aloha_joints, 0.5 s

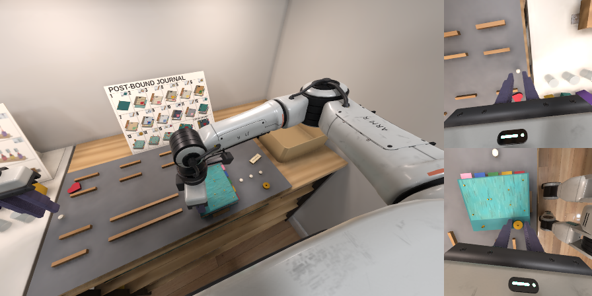R joints 86 21 -98 112 -97 83 -168, 355 -34 58, 0 0 -100, -99 17 0, 33. L joints 76 63 -80 87 -97 88 -153, 488 407 75, 0 0 -100, -5 100 0, 25. Torso joints 358. Base. Camera 145 -28 527, 64 -24 -73, -35 -94 0
[1.327, 1.097, -1.388, 1.519, -1.685, 1.530, -2.673, 0.20, 1.493, 0.362, -1.710, 1.954, -1.701, 1.442, -2.936, 0.26, 0.358, 0.000, 0.000, 0.000]

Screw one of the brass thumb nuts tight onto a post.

[1.327, 1.097, -1.388, 1.519, -1.685, 1.529, -2.674, 0.20, 1.493, 0.362, -1.709, 1.954, -1.701, 1.443, -2.928, 0.13, 0.358, 0.000, 0.000, 0.000]
